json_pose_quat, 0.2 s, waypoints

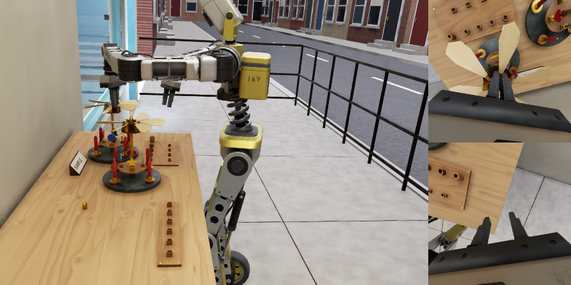R 359 -289 152, 15 14 -98, 69 -73 0, 40. L 481 85 227, -6 2 -100, 28 96 0, 5. Base. Camera -89 1555 610, 10 -94 -33, -99 -13 5
{"right": {"position": [0.359, -0.289, 0.152], "rotation": [0.037, -0.925, -0.367, -0.096], "gripper": 0.040}, "left": {"position": [0.481, 0.085, 0.227], "rotation": [0.030, -0.144, -0.989, -0.003], "gripper": 0.005}, "base": [0.000, 0.000, 0.000]}

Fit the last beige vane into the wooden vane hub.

{"left": {"position": [0.481, 0.085, 0.224], "rotation": [0.027, -0.146, -0.989, -0.003], "gripper": 0.015}}
